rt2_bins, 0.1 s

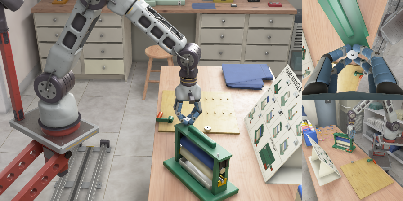R 496 -488 198, 0 0 -100, -70 71 0, 2, tips 18 -10 146, 18 8 146, -18 9 146, -18 -9 146. Base. Camera -551 -1165 947, 68 55 -47, 63 -78 -1

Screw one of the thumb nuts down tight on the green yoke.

0 128 128 128 128 128 128 248 128 128 128 128 129 128 128 128 128 128 128 128 128 128 128
